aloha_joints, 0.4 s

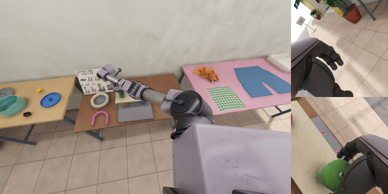R joints 44 35 41 30 -107 -148, 463 -609 992, 14 -32 -94, -55 76 -34, 80, tips 15 -1 124, 25 94 126, 5 94 125, -11 40 66, -27 38 59. L joints -8 20 112 5 -58 5, 469 390 978, 15 19 -97, -99 4 -15, 54, tips 16 -12 124, 24 -81 126, 5 -81 125, -11 -40 66, -27 -37 59. Torso joints 600. Base. Head -84 56. Camera 168 -71 1701, 6 -56 -83, -99 -11 0
[-0.139, 0.351, 1.957, 0.090, -1.018, 0.087, 0.56, 0.016, -0.012, 0.124, 0.024, -0.081, 0.126, 0.005, -0.081, 0.125, -0.011, -0.040, 0.066, -0.027, -0.037, 0.059, 0.771, 0.606, 0.712, 0.520, -1.870, -2.590, 0.83, 0.015, -0.001, 0.124, 0.025, 0.094, 0.126, 0.005, 0.094, 0.125, -0.011, 0.040, 0.066, -0.027, 0.038, 0.059, 0.600, 0.000, 0.000, 0.000, -1.464, 0.977]

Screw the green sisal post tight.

[-0.139, 0.351, 1.957, 0.090, -1.018, 0.087, 0.56, 0.015, -0.012, 0.124, 0.023, -0.081, 0.126, 0.005, -0.081, 0.125, -0.012, -0.040, 0.066, -0.027, -0.037, 0.060, 0.750, 0.601, 0.747, 0.494, -1.885, -2.682, 0.83, 0.015, 0.000, 0.124, 0.025, 0.095, 0.126, 0.005, 0.093, 0.125, -0.012, 0.040, 0.065, -0.027, 0.038, 0.058, 0.600, 0.000, 0.000, 0.000, -1.462, 0.977]
